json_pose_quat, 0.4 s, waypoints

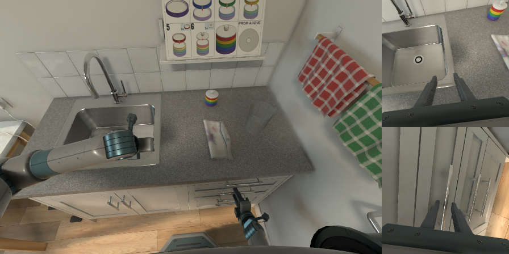R 405 -287 652, 82 0 -57, -57 1 -82, 36. L 512 157 1051, 50 0 -87, 0 -100 0, 50. Base. Head -5 52. Camera 128 -6 1660, 61 -5 -79, -9 -100 0
{"right": {"position": [0.405, -0.287, 0.652], "rotation": [0.326, -0.625, 0.629, -0.326], "gripper": 0.036}, "left": {"position": [0.512, 0.157, 1.051], "rotation": [0.000, 0.966, -0.001, 0.259], "gripper": 0.050}, "base": [0.000, 0.000, 0.000], "head": [-0.088, 0.909]}

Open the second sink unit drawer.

{"right": {"position": [0.404, -0.287, 0.652], "rotation": [0.326, -0.625, 0.630, -0.326], "gripper": 0.000}, "base": [0.000, 0.000, 0.001]}
